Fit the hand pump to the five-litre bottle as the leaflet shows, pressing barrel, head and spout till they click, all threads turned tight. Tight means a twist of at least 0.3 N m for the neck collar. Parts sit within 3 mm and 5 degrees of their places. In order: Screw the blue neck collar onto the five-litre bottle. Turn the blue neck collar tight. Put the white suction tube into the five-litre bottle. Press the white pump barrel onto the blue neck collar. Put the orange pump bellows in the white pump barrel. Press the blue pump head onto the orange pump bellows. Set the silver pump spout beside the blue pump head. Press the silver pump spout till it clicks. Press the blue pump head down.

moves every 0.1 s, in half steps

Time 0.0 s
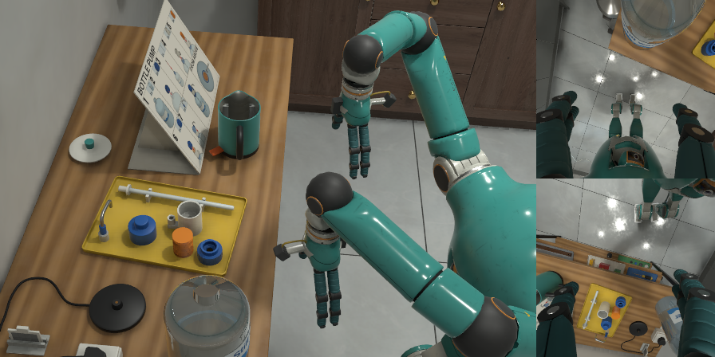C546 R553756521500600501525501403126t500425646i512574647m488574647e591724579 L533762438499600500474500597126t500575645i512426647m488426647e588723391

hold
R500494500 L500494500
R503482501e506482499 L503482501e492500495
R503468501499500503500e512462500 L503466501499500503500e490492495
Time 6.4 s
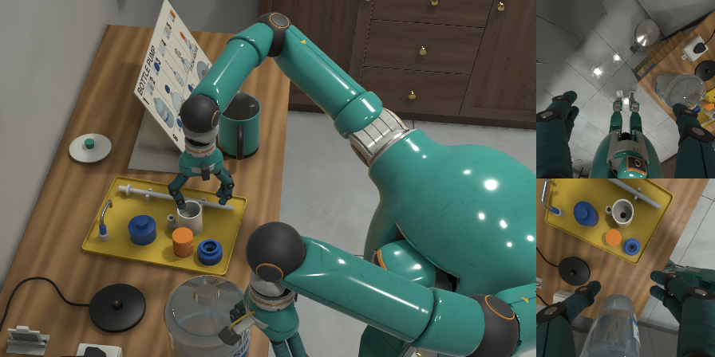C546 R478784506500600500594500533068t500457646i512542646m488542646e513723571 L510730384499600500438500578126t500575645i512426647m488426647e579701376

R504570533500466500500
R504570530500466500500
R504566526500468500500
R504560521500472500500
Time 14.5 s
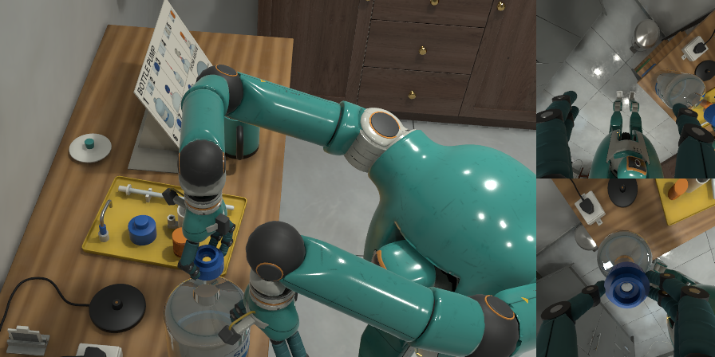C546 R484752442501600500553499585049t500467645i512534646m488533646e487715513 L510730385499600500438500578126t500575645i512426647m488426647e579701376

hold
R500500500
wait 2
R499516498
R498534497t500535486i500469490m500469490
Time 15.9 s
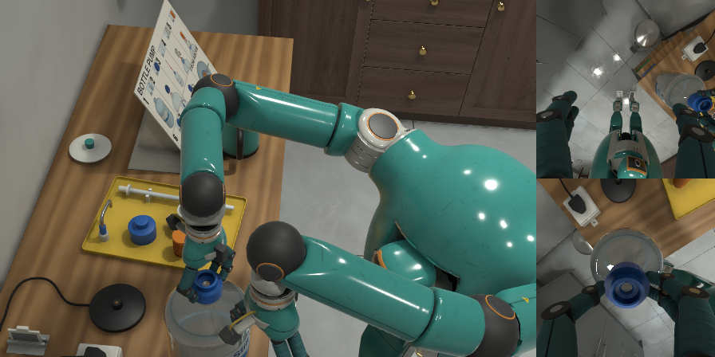C546 R484769441500600500563500577050t500467645i512534646m488533646e485721515 L510730385499600500438500578126t500575645i512426647m488426647e579701376

R498506501500576500500
R497506502499592498500e503490505
R497506502499600498500
R497506502500602500500
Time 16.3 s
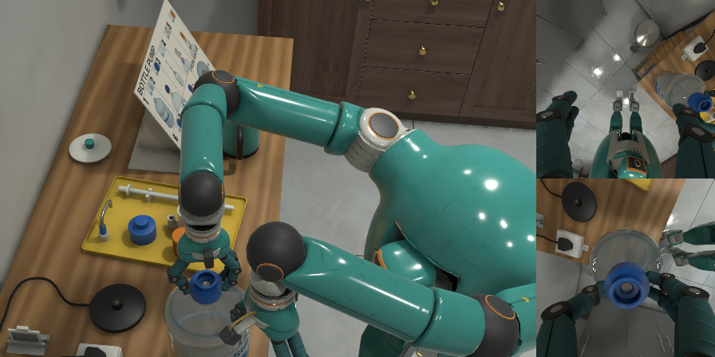C546 R484769441500600500598500519050t500467645i512534646m488533646e486720515 L510730384499600500438500578126t500575645i512426647m488426647e579701376

R498506501500602500500
R499504503500602500500e503488505
R499504503500602500500
R499506503501602497500
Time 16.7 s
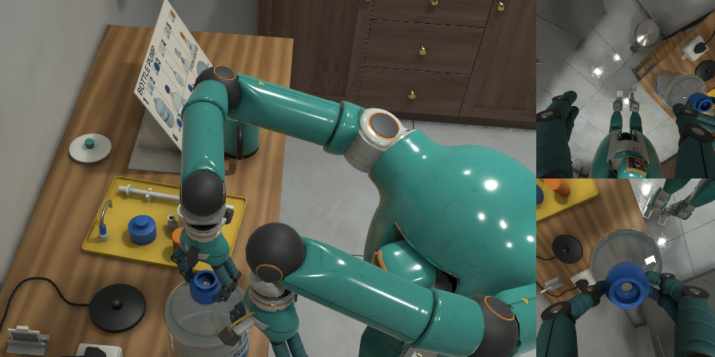C546 R484769441499600500589500454050t500467645i512534646m488533646e486718516 L510731384499600500438500578126t500575645i512426647m488426647e579701376

R499506503501602497500e504490502
R499506503500602500500
R501506502500602500500
R501506502499602498500
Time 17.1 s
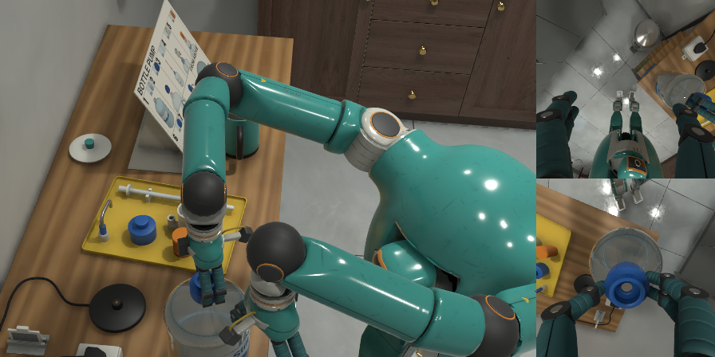C546 R484769442499600500523500403050t500467645i512534646m488533646e487716516 L510730384499600500438500578126t500575645i512426647m488426647e579701376

R501504502501602497500e504488502
R501504502501602497500
R500506500499602498500
R500506500500602500500e505488501
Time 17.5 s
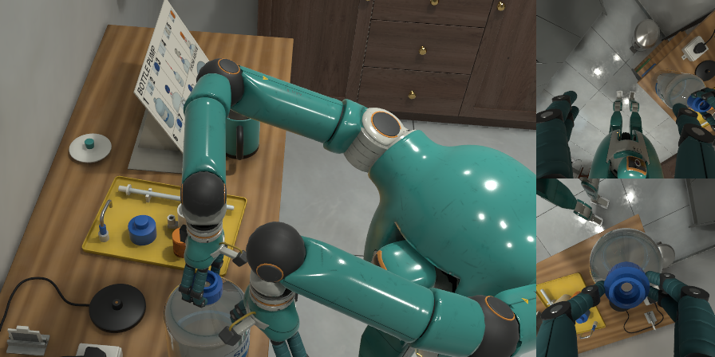C546 R484769442500600500449500414050t500467645i512534646m488533646e487714517 L510730384499600500438500578126t500575645i512426647m488426647e579701376

R500506500500602500500
R502506499499602498500
R500506500499602498500
R499504498501602497500e505486497
